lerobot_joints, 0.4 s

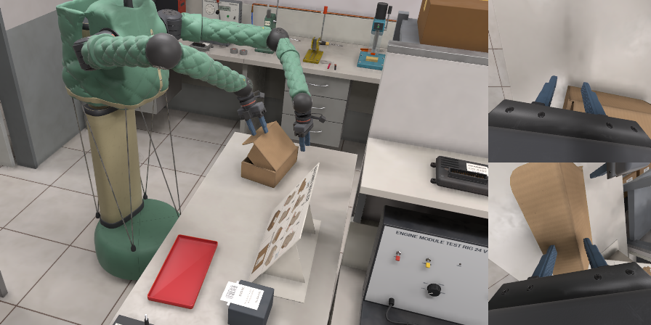R joints 110 18 -124 114 65 -60 13, 727 52 186, 46 2 -89, 89 4 46, 52. L joints 83 40 -98 91 74 -71 58, 881 209 91, 18 1 -98, 6 -100 0, 47. Torso joints 786. Base. Camera 1570 -1507 1180, -42 72 -55, 85 53 4
{"right_j1.pos": 110.4, "right_j2.pos": 18.0, "right_j3.pos": -123.8, "right_j4.pos": 114.4, "right_j5.pos": 65.4, "right_j6.pos": -59.8, "right_j7.pos": 12.9, "right_grip.pos": 48, "left_j1.pos": 83.0, "left_j2.pos": 40.3, "left_j3.pos": -98.2, "left_j4.pos": 91.3, "left_j5.pos": 74.4, "left_j6.pos": -71.5, "left_j7.pos": 58.1, "left_grip.pos": 43, "t1.pos": 785.8, "forward.pos": 0.0, "left.pos": 0.0, "turn_left.pos": 0.0}

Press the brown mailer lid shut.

{"right_j1.pos": 110.3, "right_j2.pos": 17.9, "right_j3.pos": -123.9, "right_j4.pos": 114.4, "right_j5.pos": 64.9, "right_j6.pos": -59.9, "right_j7.pos": 13.2, "right_grip.pos": 48, "left_j1.pos": 81.3, "left_j2.pos": 28.3, "left_j3.pos": -96.5, "left_j4.pos": 78.5, "left_j5.pos": 86.5, "left_j6.pos": -80.1, "left_j7.pos": 54.3, "left_grip.pos": 46, "t1.pos": 785.7, "forward.pos": 0.0, "left.pos": 0.0, "turn_left.pos": 0.0}
